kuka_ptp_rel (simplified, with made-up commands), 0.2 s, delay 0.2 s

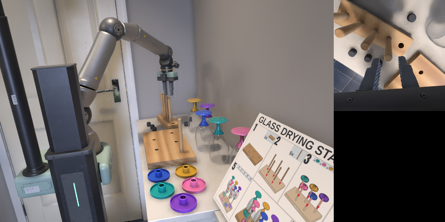R joints 57 28 7 88 -4 64 -3, 381 -437 204, 0 0 -100, -72 -69 0, 29. Torso joints 481. Base. Camera -923 -211 489, 95 -15 -28, -18 -98 -8

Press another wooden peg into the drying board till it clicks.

PTP_REL {A1 -0.20, A2 1.23, A3 -0.28, A4 1.64, A5 -0.09, A6 -2.87, A7 0.09}
